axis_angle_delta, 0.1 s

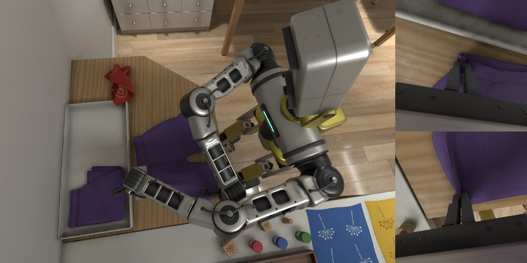R 290 163 815, 0 0 -100, -16 -99 0, 4. L 556 32 816, 0 0 -100, -16 -99 0, 8. Base. Camera 457 139 1688, -18 -28 -94, -94 34 8

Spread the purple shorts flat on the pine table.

right position: -0.1 0.0 0.3; rotation: 0.73 0.68 0.07 0.5; gripper: 0.0
left position: 0.0 -0.1 -0.1; rotation: -0.27 -0.96 -0.01 0.4; gripper: 0.7
base: 0.0 0.0 0.0
